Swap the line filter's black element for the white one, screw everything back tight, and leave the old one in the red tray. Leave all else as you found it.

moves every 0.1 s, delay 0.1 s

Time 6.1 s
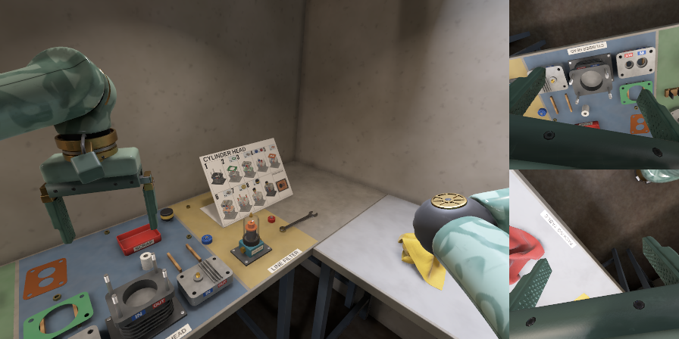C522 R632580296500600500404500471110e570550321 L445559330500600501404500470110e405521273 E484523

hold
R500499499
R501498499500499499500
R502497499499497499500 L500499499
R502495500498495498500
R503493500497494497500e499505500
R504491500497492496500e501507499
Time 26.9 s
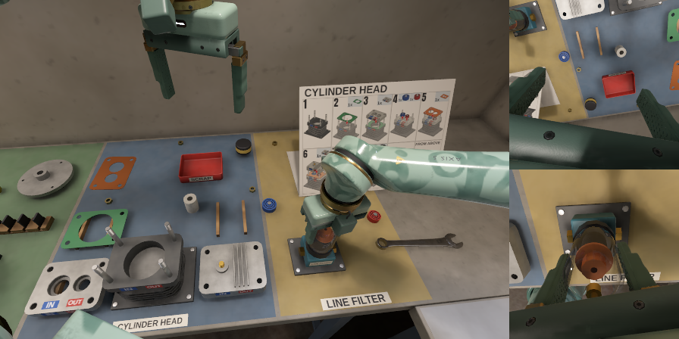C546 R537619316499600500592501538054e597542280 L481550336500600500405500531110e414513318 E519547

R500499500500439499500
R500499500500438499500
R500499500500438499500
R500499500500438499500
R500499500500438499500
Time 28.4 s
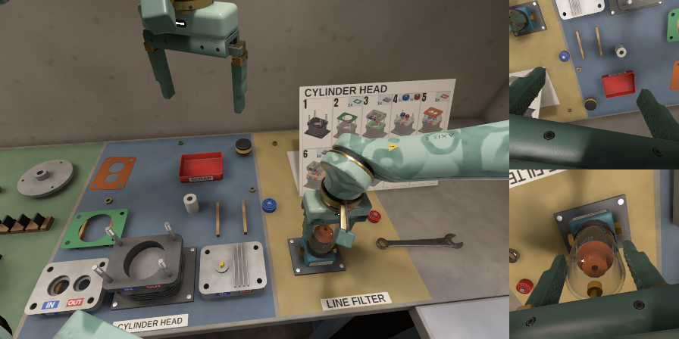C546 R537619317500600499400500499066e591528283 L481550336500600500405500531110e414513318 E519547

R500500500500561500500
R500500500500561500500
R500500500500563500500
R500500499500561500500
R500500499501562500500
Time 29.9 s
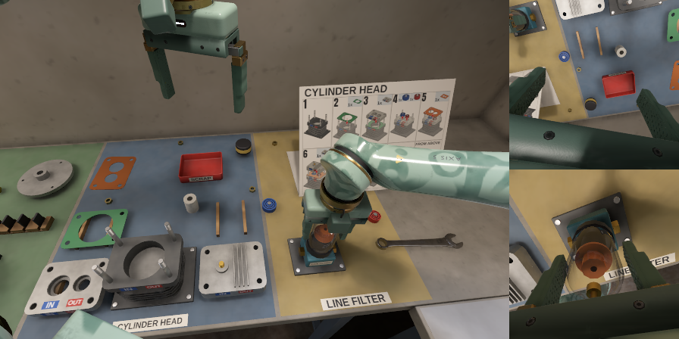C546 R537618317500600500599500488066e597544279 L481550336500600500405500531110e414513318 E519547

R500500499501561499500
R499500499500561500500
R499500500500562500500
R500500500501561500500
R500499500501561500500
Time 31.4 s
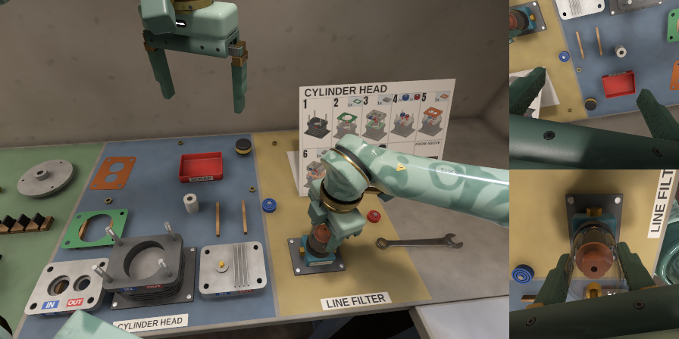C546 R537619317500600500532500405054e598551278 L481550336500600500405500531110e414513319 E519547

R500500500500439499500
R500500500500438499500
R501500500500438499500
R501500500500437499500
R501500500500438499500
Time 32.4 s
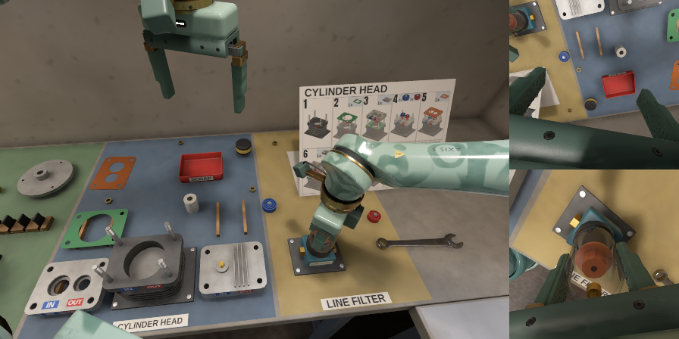C546 R537619317499600500545501590054e595536281 L481550336500600500405500531110e414513318 E519547

R501499500500438499500
R501499500500439499500
R501499500500438499500
R501499500500438499500
R501499500500438499500
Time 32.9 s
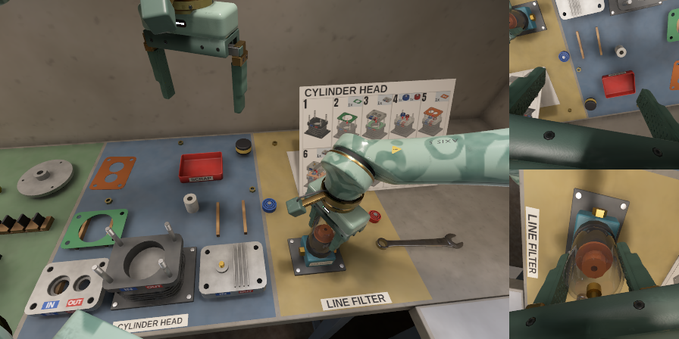C546 R537619316499600500438500579054e593531282 L481550336500600500405500531110e414513318 E519547

R501499500500438499500
R501499500500440500500
R501499500500447500500
R501499500500467500500
hold
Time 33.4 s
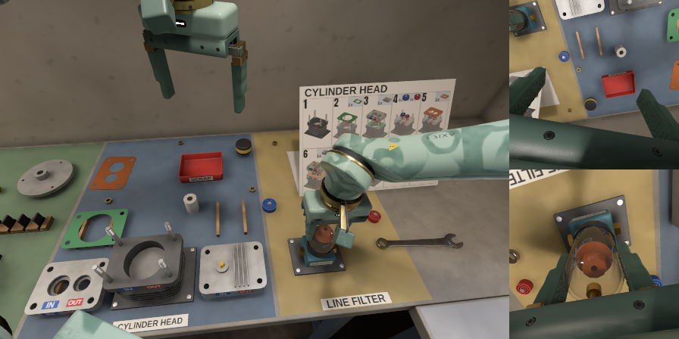C546 R537618316500600500401500484054e591527283 L481550336500600500405500531110e414513318 E519547

R501499500500497500500
hold
hold
R500499500500515500512
R500498501500530500500
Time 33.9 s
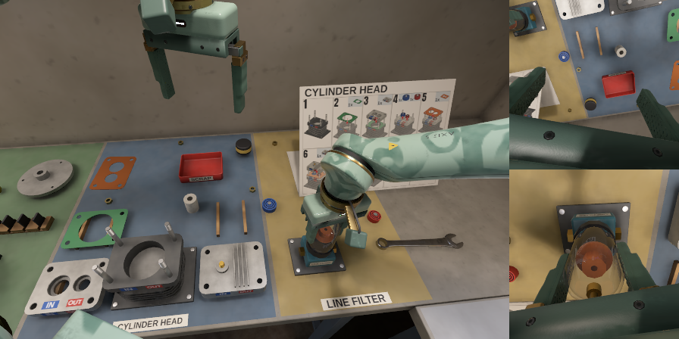C546 R537618316500600500404500472054e591527283 L481550336500600500405500531110e414513318 E519547

R500498501500545500500
R499499500500553500500
R499499499501557500500
R500500499501557499500
R500500499500558500500e506511498
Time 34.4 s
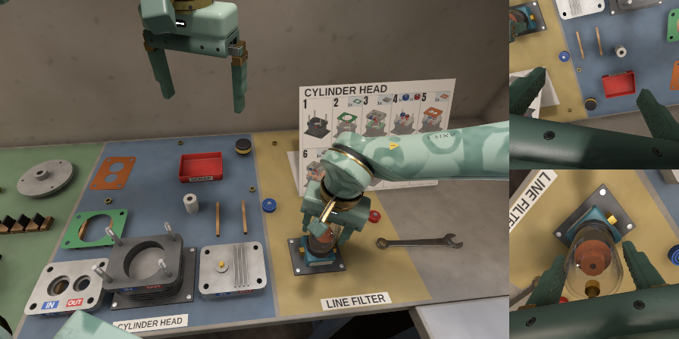C546 R537618317500600500412500548066e592529282 L481550336500600500405500531110e414513318 E519547

R500500500500559500500
R500500500500558500500
R500500499501557500500
R500500499501556500500
R500501499500548500460
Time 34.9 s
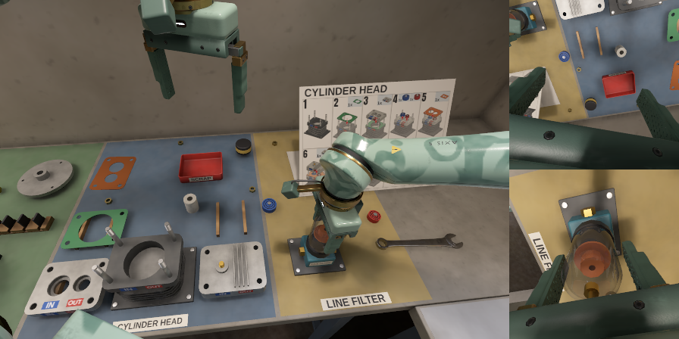C546 R537618317500600500497500600066e594534282 L481550336500600500405500531110e414513318 E519547

R500500500500518500460
R500500500501483500460
R500500500500459500490
R500499500500447500490
R500499500500442500490
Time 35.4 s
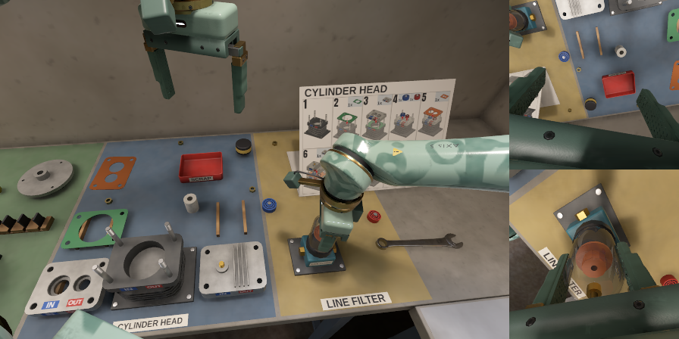C546 R537618317500600500509500600054e594534282 L481550336500600500405500531110e414513319 E519547

R500498500500442500500
R500498500500442500500
R500498500500442500500
R500497501500442500500
R500497501499443500500
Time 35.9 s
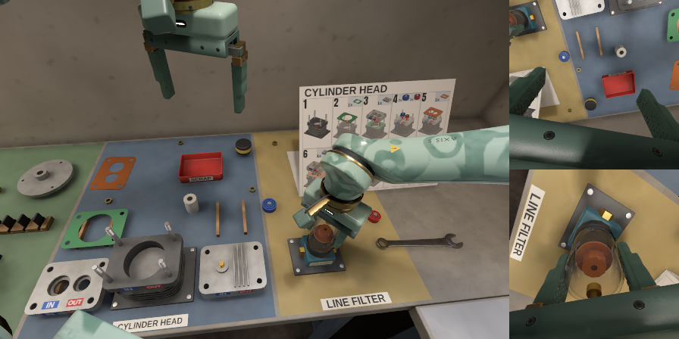C546 R537618316500600500418500558054e592530282 L481550336500600500405500531110e414513318 E519547

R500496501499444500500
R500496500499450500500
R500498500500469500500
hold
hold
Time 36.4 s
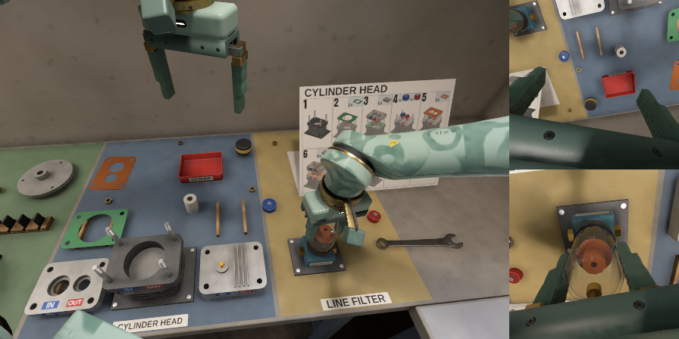C546 R537617317500600499403500477054e591526282 L481550336500600500405500531110e414513318 E519547

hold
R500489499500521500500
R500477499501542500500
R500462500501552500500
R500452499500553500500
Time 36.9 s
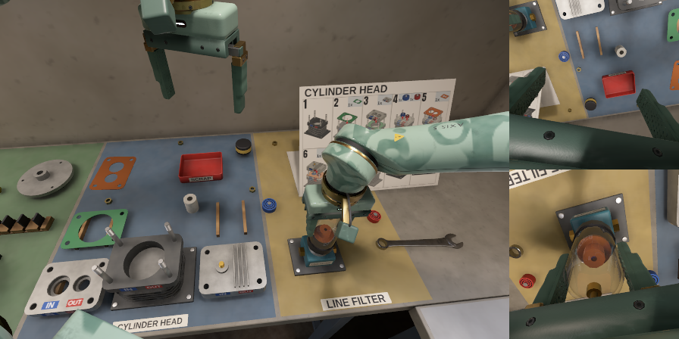C546 R537613317500600500400500501055e592524282 L481550336500600500405500531110e414513318 E519547

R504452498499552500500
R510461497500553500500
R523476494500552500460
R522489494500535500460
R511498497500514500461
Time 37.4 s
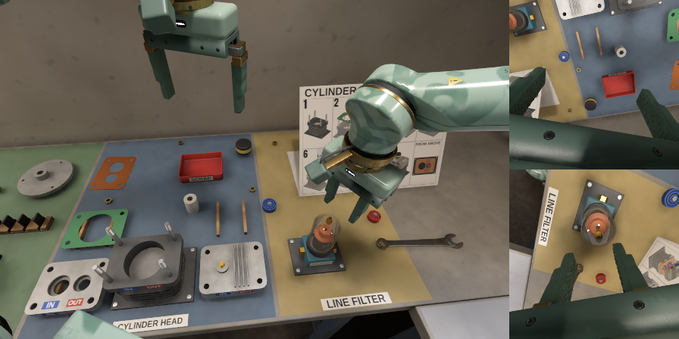C546 R542592316500600500444500583039e598513275 L481550336500600500405500531110e414513318 E519547

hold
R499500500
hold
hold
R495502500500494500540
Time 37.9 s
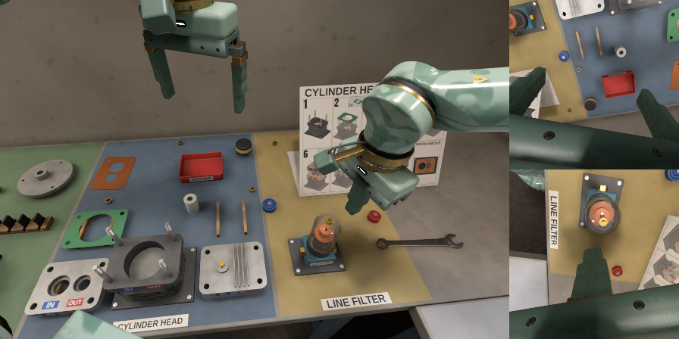C546 R545592315500600500454500589000e601513274 L481550336500600500405500531110e414513318 E519547

R490505502500488500540
R487506503500485500540
R487506503500484500540
R488508502500484500534
R490513501500485500500
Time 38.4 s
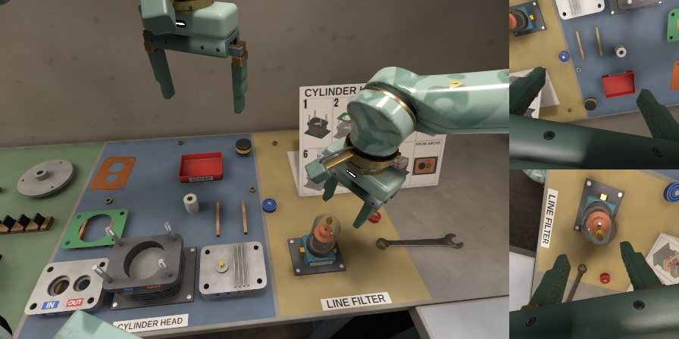C546 R540594316500600500438500578075e597514277 L481550336500600500405500531110e414513318 E519547

R494522500500485500500
R497531500500485500500
R500539500500485500500
R500541499500485500500
R500533499500485500500
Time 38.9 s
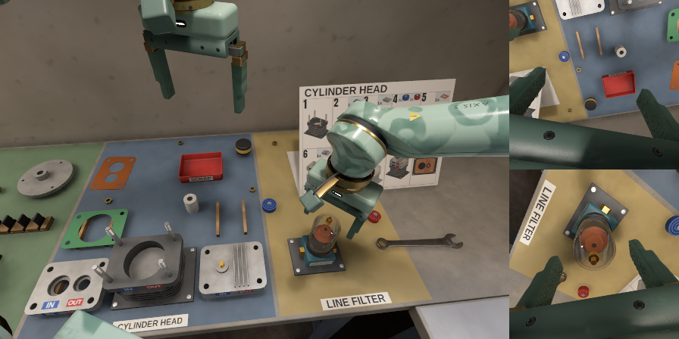C546 R537608317500600500419500558080e593522281 L481550336500600500405500531110e414513318 E519547

R500522499500486500500
R500511499501491500500
R500504500501497500460
R500500500500500500460
R500499500500500500460
